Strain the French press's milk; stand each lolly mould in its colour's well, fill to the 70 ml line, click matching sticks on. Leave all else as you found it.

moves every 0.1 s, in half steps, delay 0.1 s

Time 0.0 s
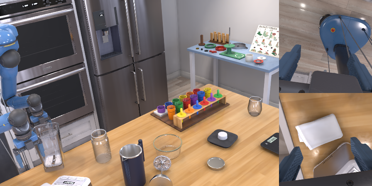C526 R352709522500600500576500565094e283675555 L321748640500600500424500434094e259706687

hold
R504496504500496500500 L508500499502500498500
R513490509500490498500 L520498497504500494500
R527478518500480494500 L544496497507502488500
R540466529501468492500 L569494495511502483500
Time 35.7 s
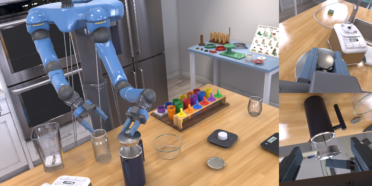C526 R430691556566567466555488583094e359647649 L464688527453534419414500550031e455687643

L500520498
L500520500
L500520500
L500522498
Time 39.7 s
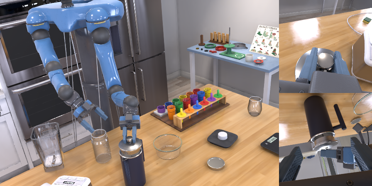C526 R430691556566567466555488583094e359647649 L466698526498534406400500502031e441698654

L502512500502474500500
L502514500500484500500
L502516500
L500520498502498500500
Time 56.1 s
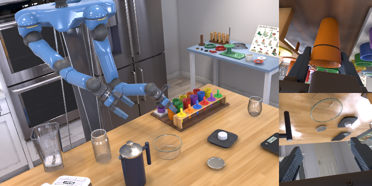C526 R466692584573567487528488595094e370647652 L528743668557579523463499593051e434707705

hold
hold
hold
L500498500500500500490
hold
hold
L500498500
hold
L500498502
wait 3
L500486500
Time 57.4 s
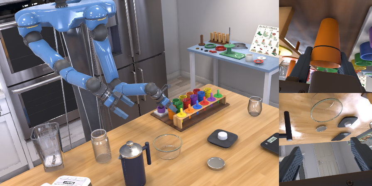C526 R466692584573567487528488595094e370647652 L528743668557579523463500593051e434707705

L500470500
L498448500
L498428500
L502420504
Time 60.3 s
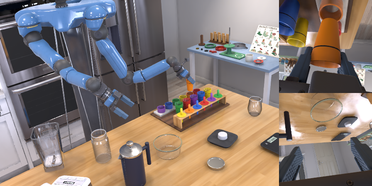C526 R466692584573567487528488595094e370647652 L567726729557579522464500593051e457701716

hold
L498508500
L496520498
L494536496
L494546496500498500500
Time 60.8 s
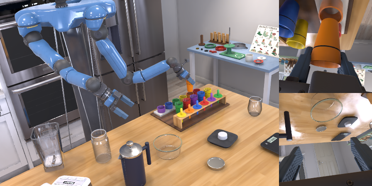C526 R466692584573567487528488595094e370647652 L567728729557579522463500593051e456702716

L496544498
L498538500
L498526500
L498514500500500500517
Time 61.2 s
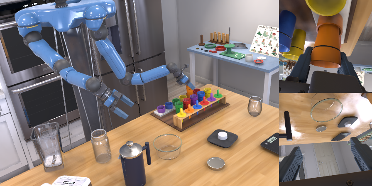C526 R466692584573567487528488595094e370647652 L567738728557579523463500593051e454703715

hold
hold
hold
hold
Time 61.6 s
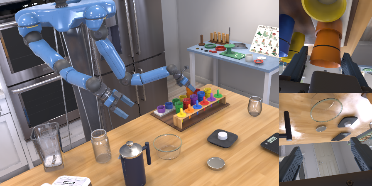C526 R466692584573567487528488595094e370647652 L566740728557578523463500593068e453703715

hold
hold
hold
L500486500
L500470500
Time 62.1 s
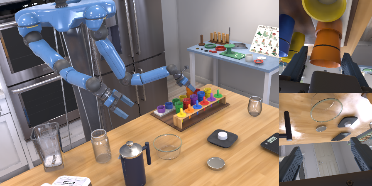C526 R466692584573567487528488595094e370647652 L566739728557579523463500593068e453703715

L502454496
L511444489
L528456468
L546476447
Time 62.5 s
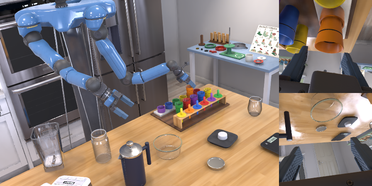C526 R466692584573567487528488595094e370647652 L567730727557579523463500593068e456702715

L557496432
L561508428
L546508443
L529504464498502500500
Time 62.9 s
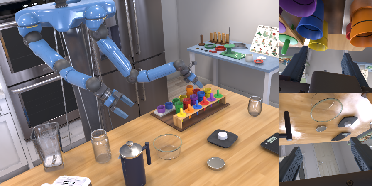C526 R466692584573567487528488595094e370647652 L579728713557579523463500593068e467696710

L511500485
L502498498
L498498502500500500500
hold
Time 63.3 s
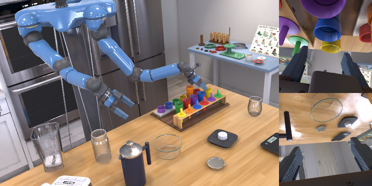C526 R466692584573567487528488595094e370647652 L583729708557579522463500593068e471693708

L500502498
L502516496
L502532496
L500550498
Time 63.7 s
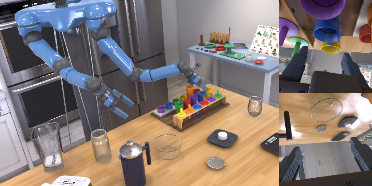C526 R466692584573567487528488595094e370647652 L583730708557579523463500593068e471693708

L498558498
L498546500
L498528500
L498512500
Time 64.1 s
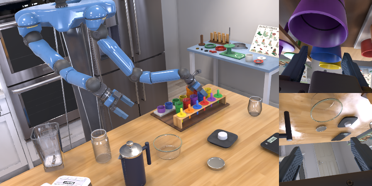C526 R466692584573567487528488595094e370647652 L583741708557579523463500593068e471694708

hold
hold
L500498502500500500476
hold
hold
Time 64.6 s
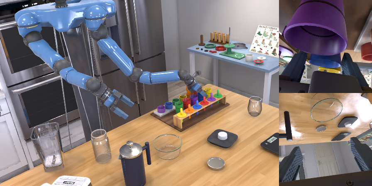C526 R466692584573567487528488595094e370647652 L583743708557579523463500593068e471694708

L500500500
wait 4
L500500500500500500490
hold
hold
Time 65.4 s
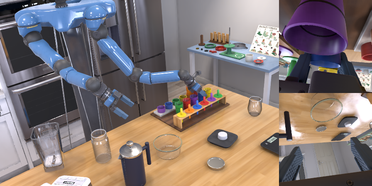C526 R466692584573567487528488595094e370647652 L583743708557579523463500593051e471694707

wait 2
L500486500
L500470500
L500446500
L498428502
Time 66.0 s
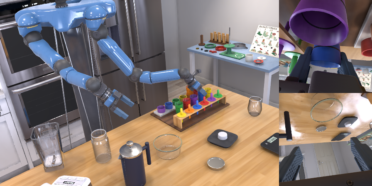C526 R466692584573567487528488595094e370647652 L583739707557579523463500593051e471694707

L494420500
L486422499
L464440493
L437464489
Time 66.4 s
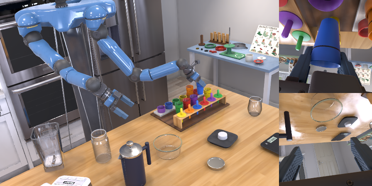C526 R466692584573567487528488595094e370647652 L581722707557579522463500593051e471694707

L411488485
L395502482
L387508480
L385508479
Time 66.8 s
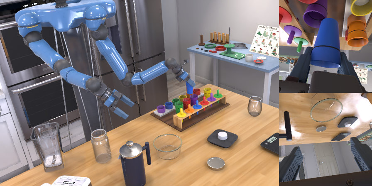C526 R466692584573567487528488595094e370647652 L561719704558579522463500593051e457701708

L385510481
L389512482
L403516485
L419522486
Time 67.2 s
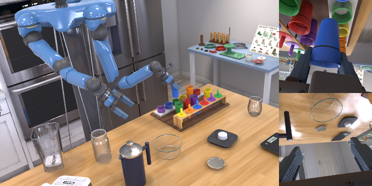C526 R466692584573567487528488595094e370647652 L536721699558579522463500593051e436707711

L448522492
L474520496
L492514499
L498506500
